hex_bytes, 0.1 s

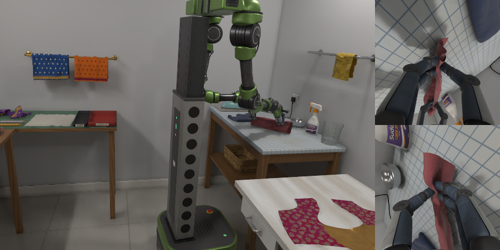R 713 553 1964, 51 83 23, -49 50 -71, 0, tips 0 -14 144, 12 0 145, -12 -1 145. L 532 552 2058, 36 89 26, 42 -41 81, 0, tips 0 11 144, 12 -1 146, -12 -2 145. Base. Camera 1478, 2 30 96, 100 -6 0

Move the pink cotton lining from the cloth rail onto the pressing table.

80A86980D800800800FFF8008008008008008008008008008037938117F080B808FED800800800800800800800800800800800800
